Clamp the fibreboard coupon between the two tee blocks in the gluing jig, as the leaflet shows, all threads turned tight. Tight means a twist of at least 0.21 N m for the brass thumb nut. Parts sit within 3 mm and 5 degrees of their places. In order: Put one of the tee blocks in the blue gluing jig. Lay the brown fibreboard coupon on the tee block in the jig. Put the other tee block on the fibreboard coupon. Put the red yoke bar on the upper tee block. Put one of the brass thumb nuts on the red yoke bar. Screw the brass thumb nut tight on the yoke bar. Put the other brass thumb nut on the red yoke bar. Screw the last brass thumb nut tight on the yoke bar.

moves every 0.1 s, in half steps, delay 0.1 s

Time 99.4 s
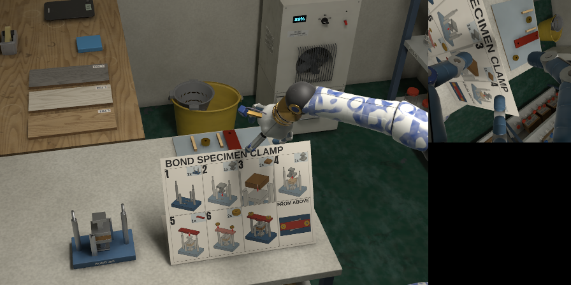C540 R536760567472584547559476577079t500453647i541524647m459524647e621703491

B516441538
B518437541
B518433544
B519431545
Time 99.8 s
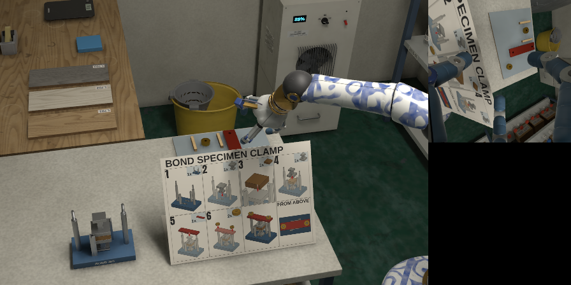C540 R532760577467584544550476583079t500453647i541524647m459524647e625703510

B519430546
B520430546
B519430546
B519432544
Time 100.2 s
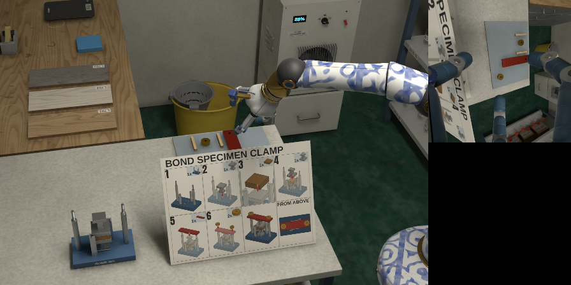C540 R526760587462584539538476589079t500453647i541524647m459524647e627703534

B518435542
B516439539
B515444536
B513451532
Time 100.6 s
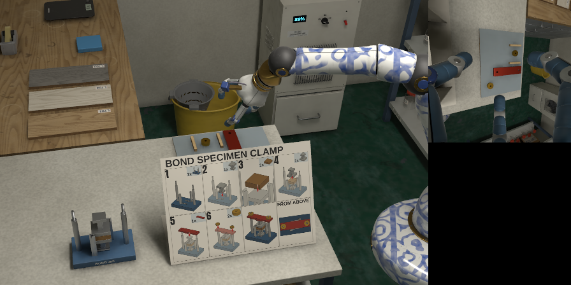C540 R519760597457584534527476593079t500453647i541524647m459524647e626703556

B511457528
B509464523
B507472518
B505481513
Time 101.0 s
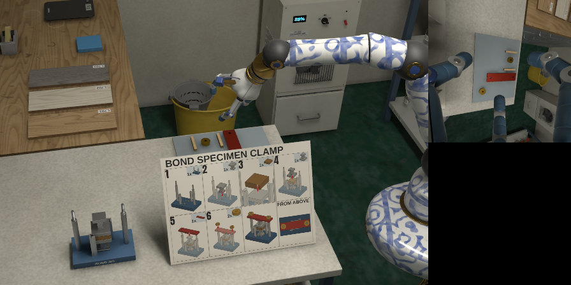C540 R514760602455584530520476595079t500453647i541524647m459524647e623703571

B503490507
hold
hold
hold
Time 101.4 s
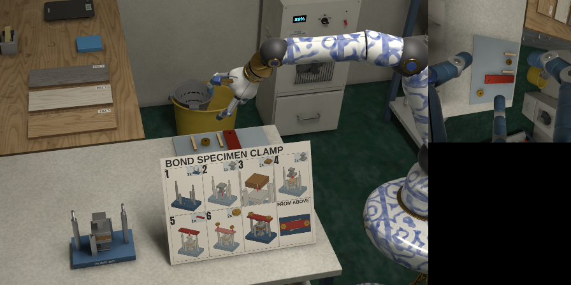C540 R513760603454584530518476595079t500453647i541524647m459524647e622703575

hold
R503514515492510498500
R508530532484520497500
R512548553474532497500
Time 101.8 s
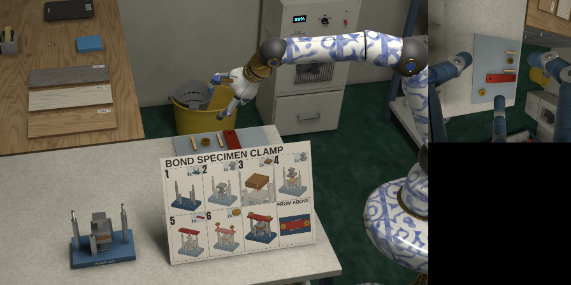C540 R514762605456585529523479595079t500453647i541524647m459524647e622704576

R514560566471540494500
R516566574469546494500
R516570574469548492500
R518568575469548490500
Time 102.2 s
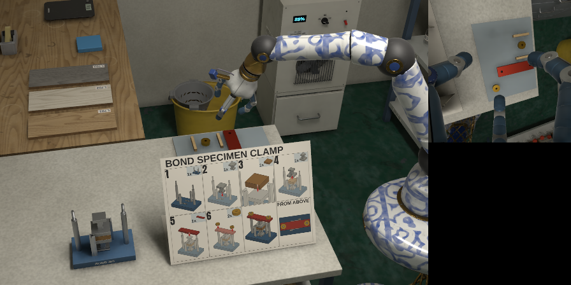C540 R517775618467592522550497587079t500453647i541524647m459524647e616708581

R518568575472548488500
R516570574474550489500
R516570572478552488500
R516574572478552486500
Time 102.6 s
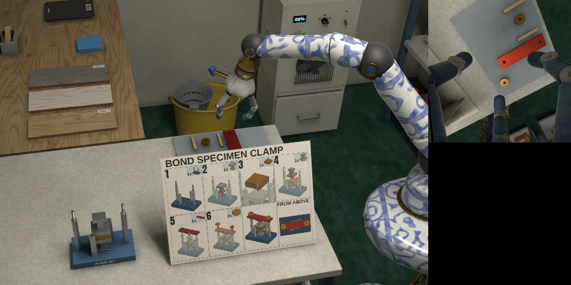C540 R521790633482598512578507562079t500453647i541524647m459524647e607716590

R516578572480550486500
R516588566484546487500
R514596556488540488500
R510602543492530488500
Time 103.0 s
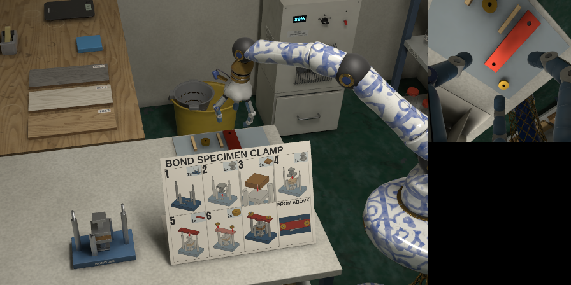C540 R525807647495600503595504530079t500453647i541524647m459524647e597731601

R506600530495520493500
R505582515498510498500
R501558506500504500500
R500530500
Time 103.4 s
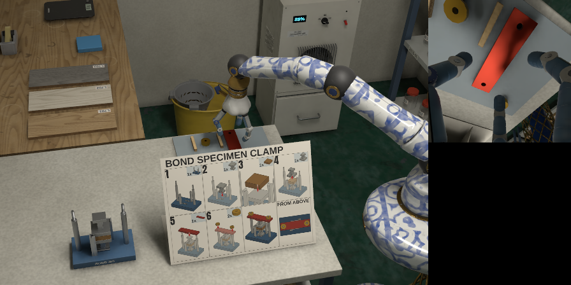C540 R526826652500600500598500518079t500453647i541524647m459524647e592745607

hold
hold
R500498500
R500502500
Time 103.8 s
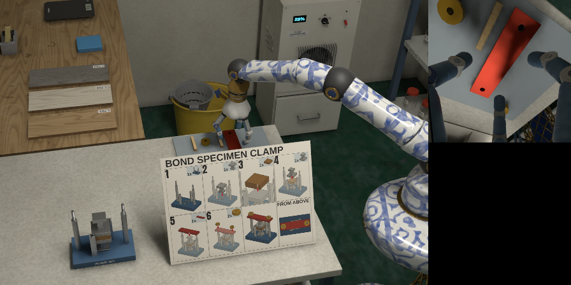C540 R526828652500600500598500517079t500453647i541524647m459524647e591746607

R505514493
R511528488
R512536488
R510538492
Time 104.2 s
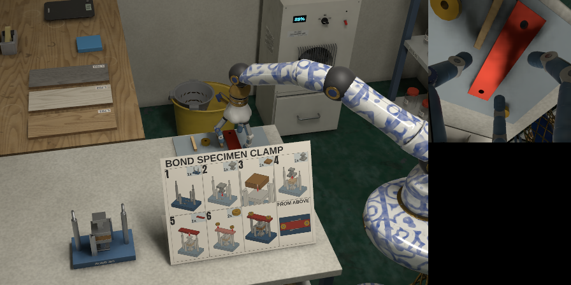C540 R528832651500600500598500518079t500453647i541524647m459524647e591745606

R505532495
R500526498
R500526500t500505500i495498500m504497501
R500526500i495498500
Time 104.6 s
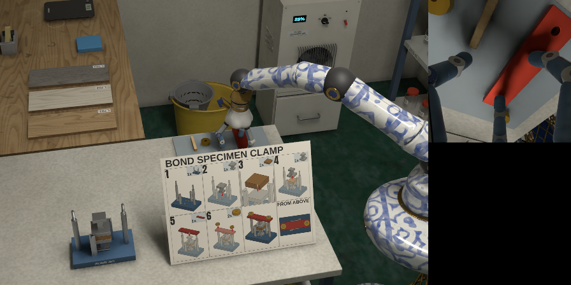C540 R529836650500600501598499518079t500453647i542524646m460523645e591745606

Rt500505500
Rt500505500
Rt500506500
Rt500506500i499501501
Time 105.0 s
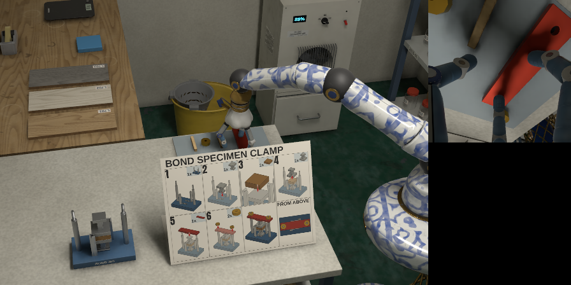C540 R529836650501600500598499518073t500460647i543523646m460522645e590746606

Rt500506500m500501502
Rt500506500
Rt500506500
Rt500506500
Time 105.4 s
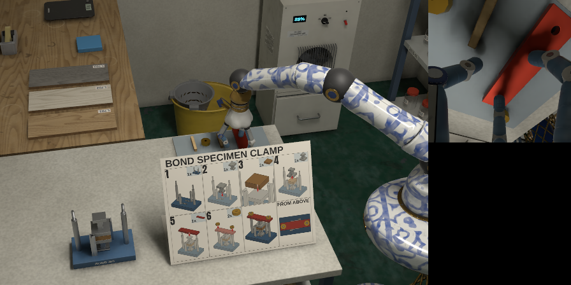C540 R529836650501600500598498518068t500468647i543523646m460522645e590746606

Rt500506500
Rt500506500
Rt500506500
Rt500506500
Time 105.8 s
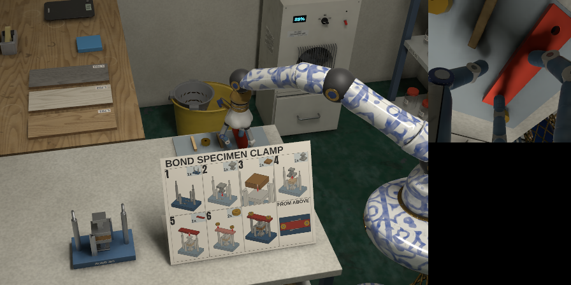C540 R529836650501600500598499518063t500476647i543523646m460522645e590746606

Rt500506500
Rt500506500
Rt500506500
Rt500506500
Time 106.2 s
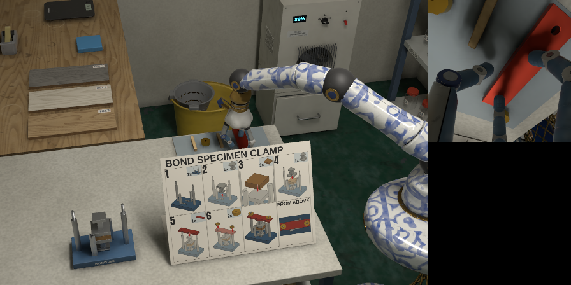C540 R529836650501600500598499518058t500483647i543523646m460522645e590746606

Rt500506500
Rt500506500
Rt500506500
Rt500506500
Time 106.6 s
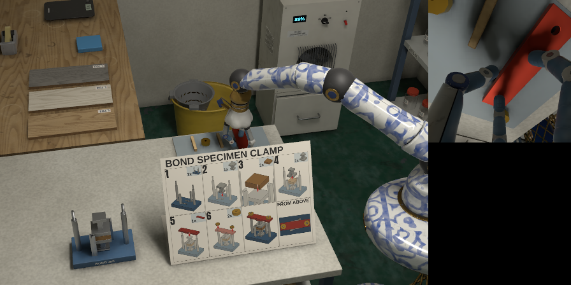C540 R529836650501600500598499518053t500491647i543523646m460522645e590746606

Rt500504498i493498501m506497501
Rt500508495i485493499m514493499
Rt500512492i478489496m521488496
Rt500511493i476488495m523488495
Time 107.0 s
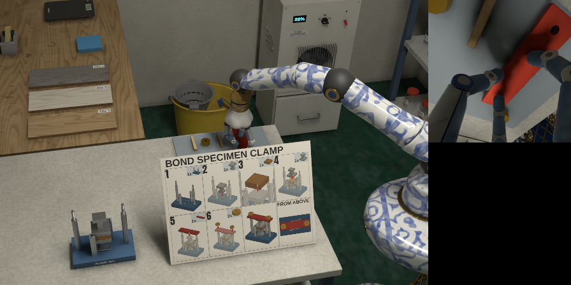C540 R529836650502600501598498518043t500499644i539521645m462521645e590746606

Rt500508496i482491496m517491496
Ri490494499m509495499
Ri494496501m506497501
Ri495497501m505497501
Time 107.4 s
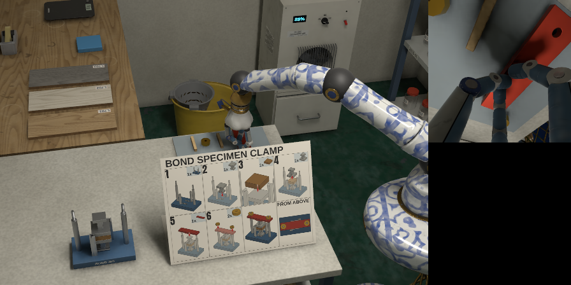C540 R529837650501600501598499518015t500509638i517510640m485509639e590746606

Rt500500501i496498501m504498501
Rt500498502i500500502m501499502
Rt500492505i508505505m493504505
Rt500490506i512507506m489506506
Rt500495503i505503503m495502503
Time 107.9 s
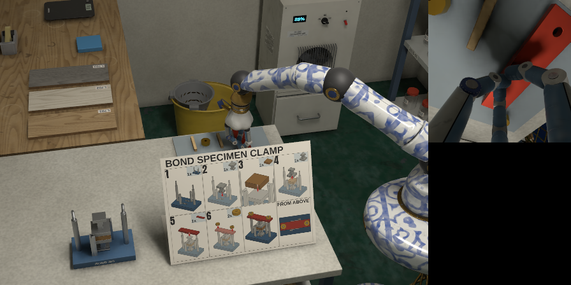C540 R529837650500600501598500518010t500508640i514508640m487508640e591746606

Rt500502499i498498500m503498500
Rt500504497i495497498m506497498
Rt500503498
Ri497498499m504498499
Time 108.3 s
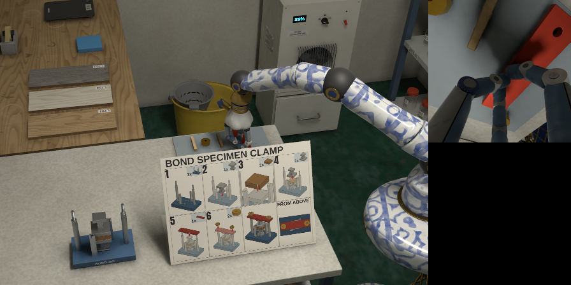C540 R529837650500600501598500518010t500508640i514508640m487507640e591746606

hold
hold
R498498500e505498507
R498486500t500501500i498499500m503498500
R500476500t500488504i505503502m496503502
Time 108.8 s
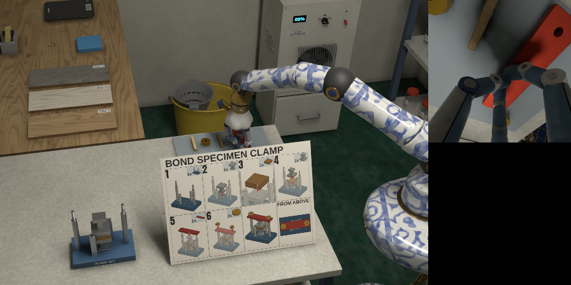C540 R528837650500600500598500518009t500508640i513508640m487507641e591746606

R502470498t500469507i518510505m482511505
R500470500t500450506i526515505m473516505
R502474502t500461503i522513504m477514504
R507478505t500475500
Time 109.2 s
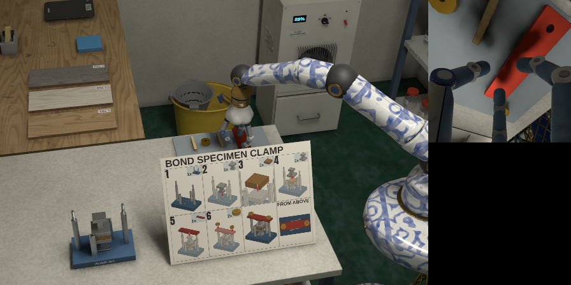C540 R528831650500600500598500518055t500468647i533519646m468518646e592743606

R513484509
R515490509
R516496511
R518500512
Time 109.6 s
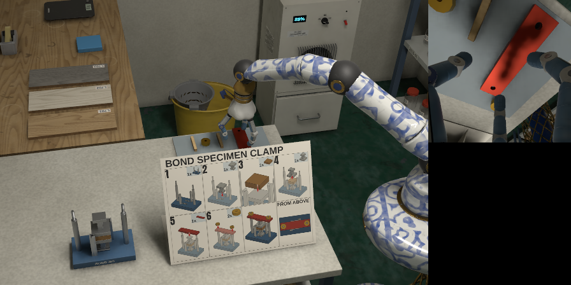C540 R531828652500600500598500518078t500453647i541524647m460524647e594740607

R520500512
R520500512
R516500511
R509500508
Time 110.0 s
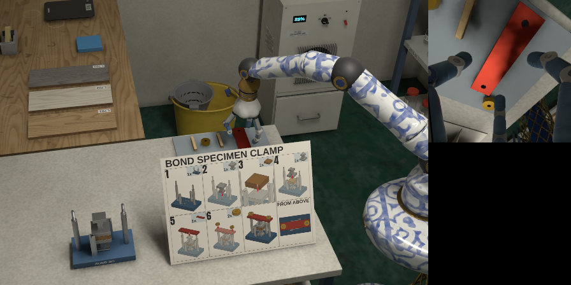C540 R535828654500600500598500518079t500453647i541524647m459524647e596738608

R504500503
hold
hold
R502516498
R504534499500502500500
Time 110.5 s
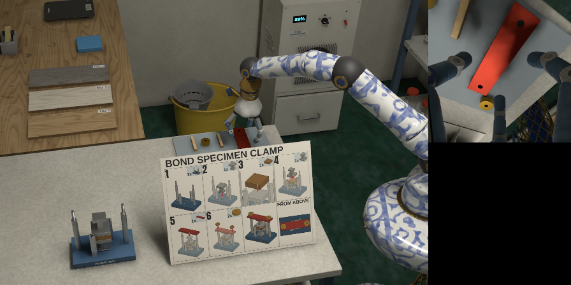C540 R536828655500600500598500518079t500453647i541524647m459524647e596738608

R502540498
R500538500
R500532500
R500524500
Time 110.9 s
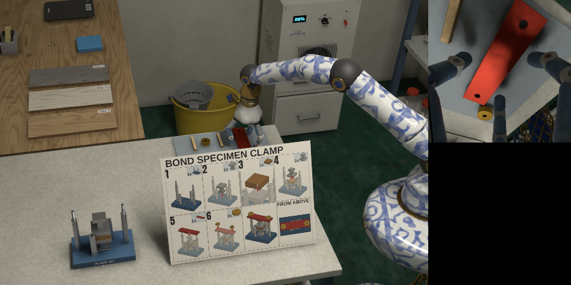C540 R536836654500600500599500517079t500453647i541524647m459524647e595740609

hold
R500504500
hold
hold
Rt500503500i498499500m502498500
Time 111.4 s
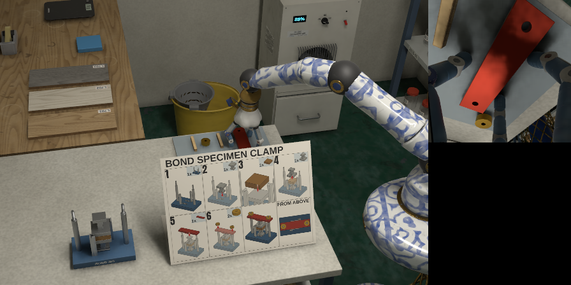C540 R536839654500600500599500517079t500453647i541524647m459524647e594742609

Rt500505500i496497500m504497500
Rt500505500
Rt500505500i496497500m504497500
Rt500505500i495498500m504497500
Rt500506500i495498500m505497500
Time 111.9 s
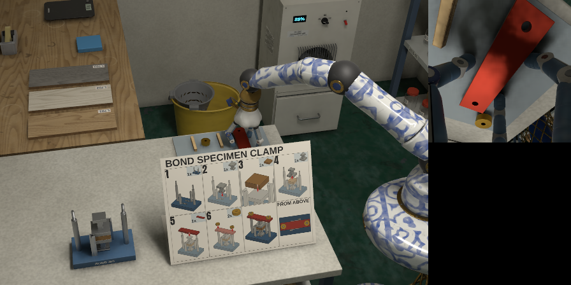C540 R536839654500600500599500517070t500458647i537521647m462522647e594742609

Rt500506500i495497500
Rt500506500i501500500m505498500
Rt500501500i502500500m505497500
hold
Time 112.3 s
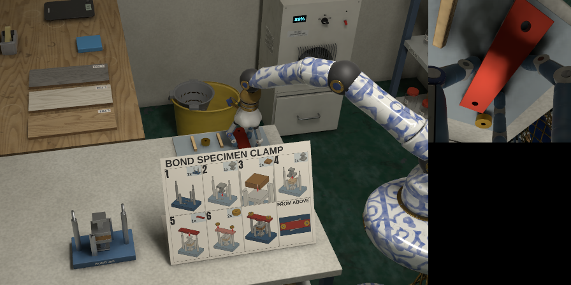C540 R536839654500600500599500517061t500464647i534520647m466520647e594742609

Rm505497500
Rm505497500
Rm505496500
Rm505496499
Rt500505499i495497499
Rt500512497i487493497m512492496
Rt500517495i481489494m518488493
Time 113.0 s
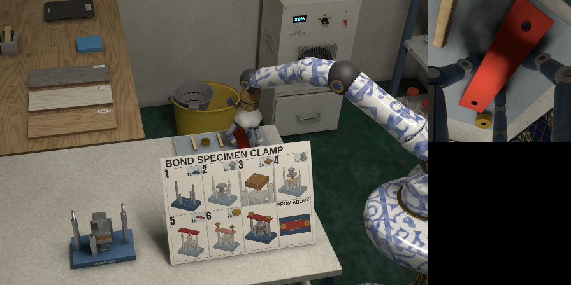C540 R536839654500600500599500517058t500464647i534520647m470519647e594742609

Rt500518494i484489494m517487493
Rt500520493i489488495m513486494
Rt500519494i494488497m509486495
Ri489489495m512488494
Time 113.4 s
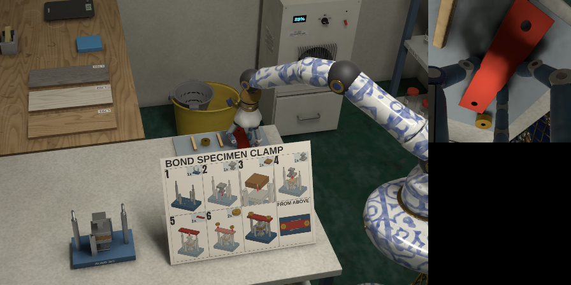C540 R536839654500600500599500517045t500465647i523518644m479517645e594742609

hold
hold
R500476498i492489496m509487495
R500452498
R501424494500498500500
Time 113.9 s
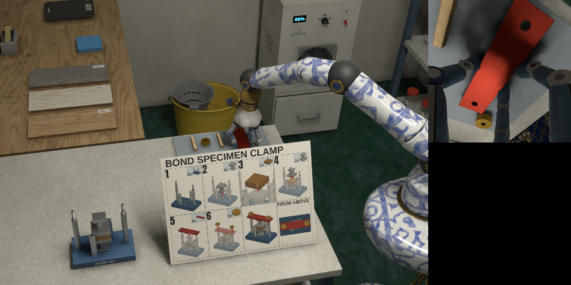C540 R536838654500600500599500517042t500465647i520517644m481518644e595741609

R500406490498494500500
R500396480498490500500
R497396471500486500500i494489496m507486495
R497398461500480500500
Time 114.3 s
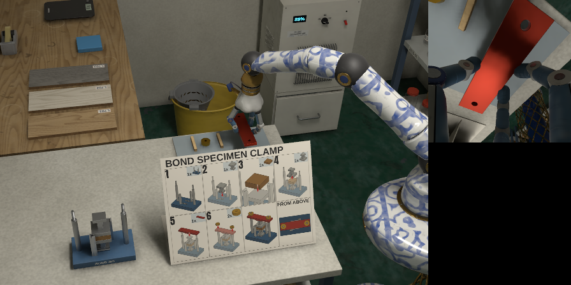C540 R536819652500600500598500521042t500465647i520517644m482518644e598733606

R497402453500474500500
R497408444500470500500
R495414434500466498500
R494420426500460498500i494488496m507485495e521466474
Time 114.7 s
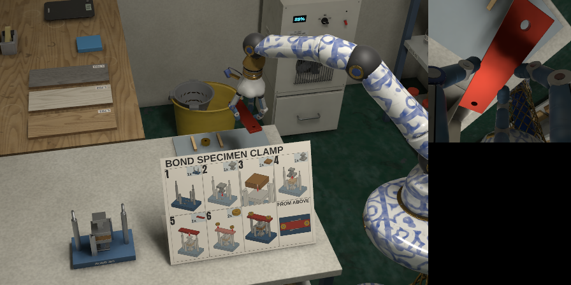C540 R535799643499600500593501537042t500465647i520517644m481517644e603723599

R493426419498456500500e521468474
R496432418498456500500i492490496m510488495
R494436413500454500500
R493438411500454500500
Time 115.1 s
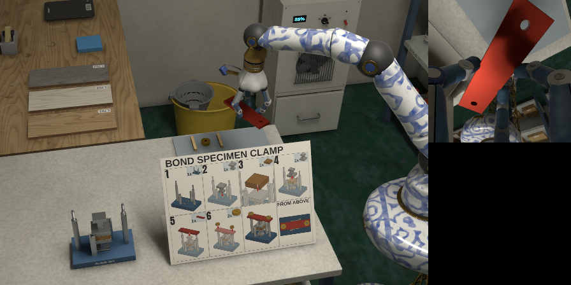C540 R534784627499600500577501563042t500465647i520517644m481517644e608716592

R493438411500454500500
R494440415500454500500
R495444420498456498500
R496454436498466498500
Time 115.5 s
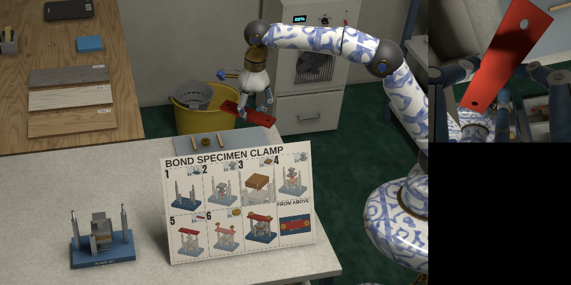C540 R533771609499600500552500585041t500465647i520517644m483517644e611711585

R496468456498476500500m507487495
R498482477
R500494492500496500500
hold
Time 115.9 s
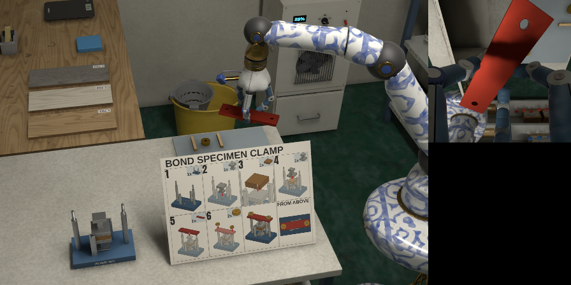C540 R532764599500600499535501594041t500465647i519517644m483517644e611711582

hold
hold
B500502498
B498506495
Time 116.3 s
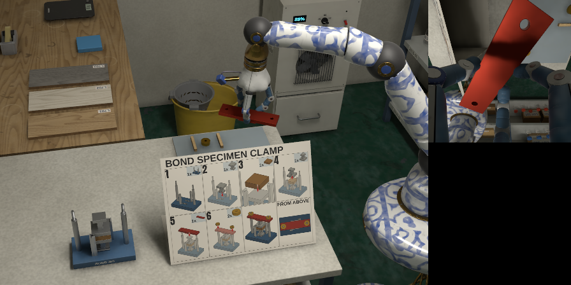C540 R532764599500600500535500594041t500465647i519517644m483517644e611711582

B497511490
B496515486
B495519482
Ri493490496m507486495 B494524478
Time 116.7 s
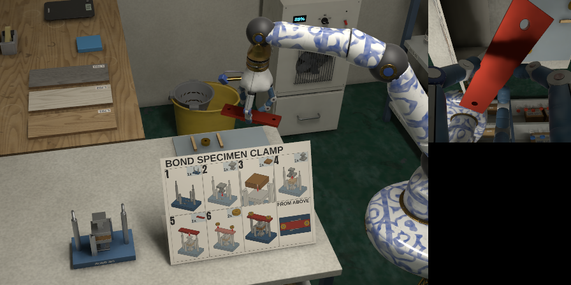C540 R534764598500600500538500593041t500465647i519517644m483517644e612711580

B493529474
B493532471
B492536468
B491539464
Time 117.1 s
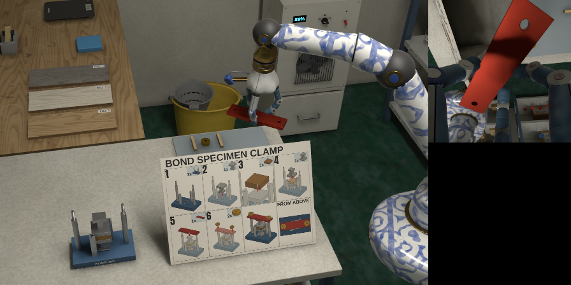C540 R538764596500600500545500589041t500465647i519517644m482517644e615711572

B490542461
B490545459
B489547458
Ri494489496m506485495 B489549456
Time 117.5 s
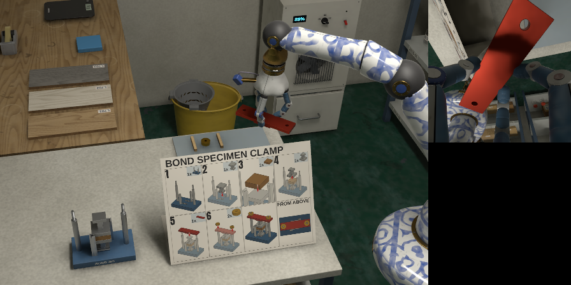C540 R545764593500600500555500584041t500465647i519517644m482517644e618711561

B489551454
B489552453
B488552453
B488552452
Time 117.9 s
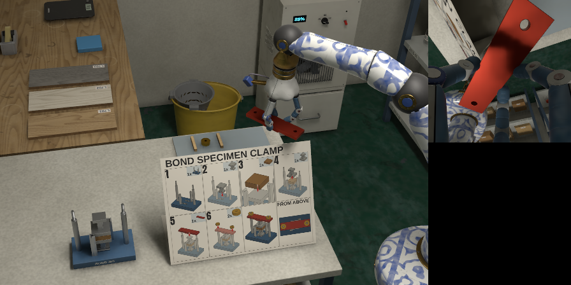C540 R551764589500600500566500576041t500465647i519517644m482517644e620711547

B488553452
B489552453
B489551454
B489549455
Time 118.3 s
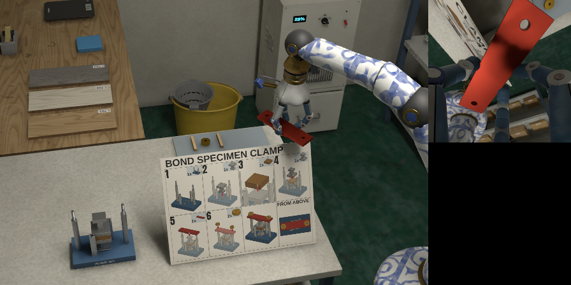C540 R558764583500600500575500566041t500465647i519517644m482517644e620711533

B489548457
B490546459
B490543461
B491540464
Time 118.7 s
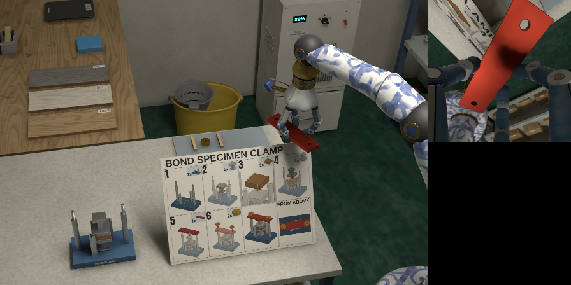C540 R563764577500600500583500556041t500465647i519517644m482517644e618711519

B492536467
B492533470
B493529473
B494525477
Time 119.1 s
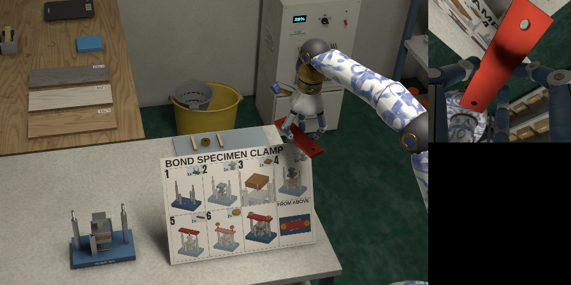C540 R566764573500600500588500548041t500465647i519517644m482517644e615711509

B495521481
B496517485
Ri495488497m506484495 B497512489
B498507493
